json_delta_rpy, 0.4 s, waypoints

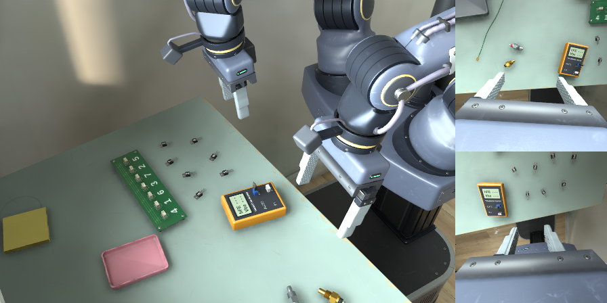R 452 -10 970, -16 2 -99, -5 -100 -1, 49. L 444 245 961, 20 -1 -98, -5 -100 0, 99. Camera 774 566 1511, -33 -62 -71, -88 47 -1

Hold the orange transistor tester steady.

{"right": {"position": {"x": 13.9, "y": 68.5, "z": -31.7}, "rotation": {"roll": 0.1, "pitch": 8.2, "yaw": -3.2}, "grip": 0.29}, "left": {"position": {"x": -30.8, "y": -85.6, "z": -47.2}, "rotation": {"roll": -0.8, "pitch": -10.8, "yaw": -3.4}, "grip": 0.87}}
